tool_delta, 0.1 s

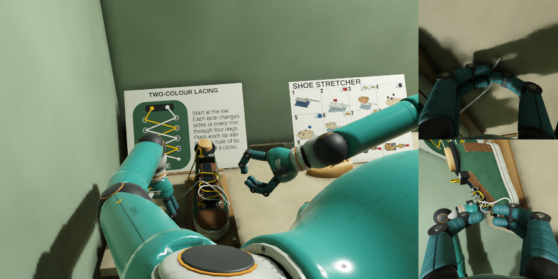R 69 474 747, -79 50 35, 45 87 -21, 13, tips 0 -16 130, 12 15 130, -12 14 130. L -166 613 754, -1 100 1, -96 -1 28, 0, tips 0 8 130, 12 -4 131, -12 -3 131. Base. Camera 613, -2 44 90, 100 5 0

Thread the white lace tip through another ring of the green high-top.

R500500501500500500501t500500500i500499500m500500500 L501500503500500500500t500495496i500504497m500505497 B500500500
